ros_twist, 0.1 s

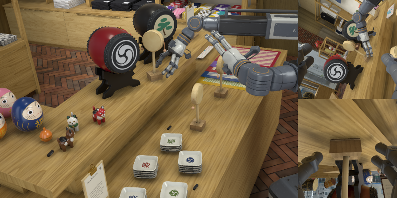R 748 -432 871, 70 7 -71, -10 100 0, 83, tips 0 -50 146, 12 53 146, -12 48 146. L 664 -39 1083, -1 -100 0, -44 0 -90, 113, tips 0 65 145, 12 -64 147, -12 -64 147. Camera 1162 960 1535, -21 -85 -49, -96 28 -8

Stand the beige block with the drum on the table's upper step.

right_twist: {linear: {x: -0.165, y: -0.015, z: 0.059}, angular: {x: 0.00, y: 0.00, z: 0.00}}
right_gripper: {position: 0.082}
right_thumb: {thumb_x: 0.000, thumb_y: 0.000, thumb_z: 0.000}
right_index: {index_x: 0.000, index_y: 0.000, index_z: 0.000}
right_middle: {middle_x: 0.000, middle_y: 0.000, middle_z: 0.000}
left_twist: {linear: {x: 0.000, y: 0.000, z: 0.000}, angular: {x: 0.00, y: 0.00, z: 0.00}}
left_gripper: {position: 0.113}
left_thumb: {thumb_x: 0.000, thumb_y: 0.000, thumb_z: 0.000}
left_index: {index_x: 0.000, index_y: 0.000, index_z: 0.000}
left_middle: {middle_x: 0.000, middle_y: 0.000, middle_z: 0.000}
